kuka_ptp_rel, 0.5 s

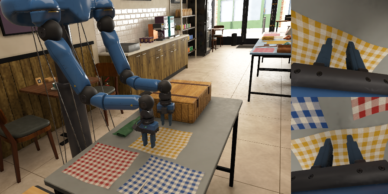R joints -9 21 73 0 -94 -82, 555 -144 845, 0 -1 -100, -100 -1 0, 33. L joints -15 20 75 0 -94 -63, 543 91 847, 1 0 -100, 98 20 1, 33. Torso joints 748. Base. Camera 1058 -974 1451, -49 80 -34, 87 49 -7

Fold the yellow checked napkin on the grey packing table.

R: PTP_REL {A1 0.25, A2 1.20, A3 -2.57, A4 0.00, A5 1.40, A6 -0.24}
L: PTP_REL {A1 0.91, A2 2.35, A3 -4.61, A4 0.14, A5 2.12, A6 -10.68}
